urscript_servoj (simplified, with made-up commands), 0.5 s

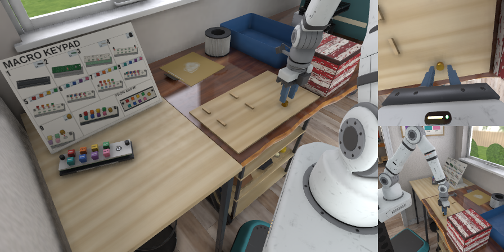R joints 65 35 123 1 21 -36, 246 -393 45, 1 -1 -100, -50 -87 0, 32. Torso joints 483. Base. Camera 202 366 577, 37 -61 -70, -87 -49 -4
servoj([1.1316, 0.6136, 2.1525, 0.0107, 0.3645, -0.6207])
rq_move(181)
set_torso([0.483])
set_base([0.000, 0.000, 0.0000])

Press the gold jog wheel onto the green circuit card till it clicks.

servoj([1.1268, 0.6559, 2.1512, 0.0116, 0.3234, -0.6167])
